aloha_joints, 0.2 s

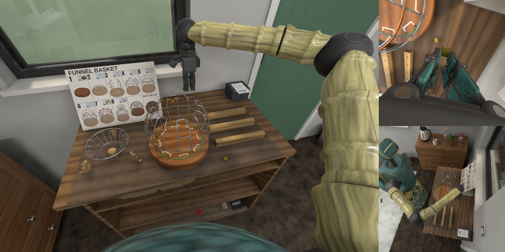R joints 109 34 78 91 -76 -90 -36, 806 -121 1058, 0 -4 -100, 100 2 0, 14. Torso joints 607. Base. Head -9 44. Camera 131 -13 1459, 71 -11 -70, -16 -99 0
[1.896, 0.595, 1.363, 1.583, -1.331, -1.576, -0.636, 0.13, 0.607, 0.000, 0.000, 0.000, -0.159, 0.774]

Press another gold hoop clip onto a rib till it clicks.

[1.951, 0.621, 1.352, 1.623, -1.274, -1.603, -0.356, 0.00, 0.606, 0.000, 0.000, 0.000, -0.159, 0.774]
